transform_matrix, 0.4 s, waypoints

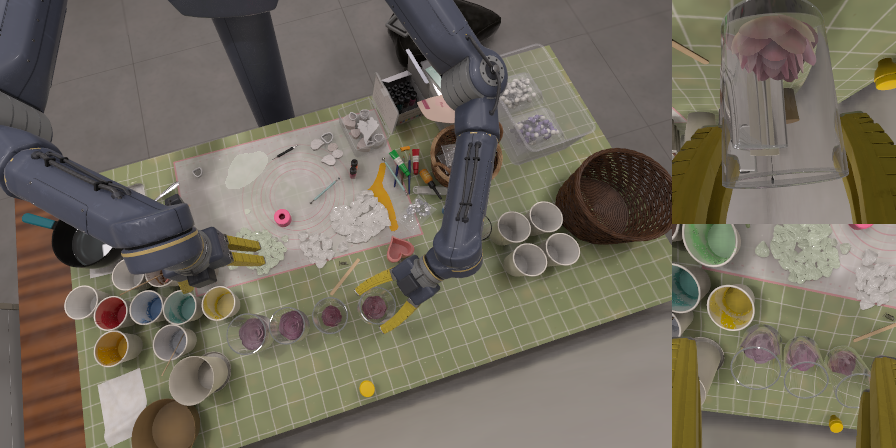R 675 0 281, 0 0 -100, -30 95 0, 110. L 756 291 113, 39 -68 -61, 87 50 0, 77. Camera 795 225 931, -29 -1 -96, 5 100 -3
right matrix: -0.953 -0.303 0.000 0.675 -0.303 0.953 0.000 0.000 0.000 0.000 -1.000 0.281; gripper: 0.110
left matrix: -0.309 0.866 0.393 0.756 0.530 0.500 -0.685 0.291 -0.790 -0.003 -0.614 0.113; gripper: 0.077

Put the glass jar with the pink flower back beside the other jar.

right matrix: -0.953 -0.304 0.000 0.675 -0.304 0.953 0.000 0.000 -0.001 0.000 -1.000 0.282
left matrix: -0.308 0.867 0.393 0.756 0.529 0.499 -0.686 0.282 -0.790 -0.003 -0.612 0.097; gripper: 0.066
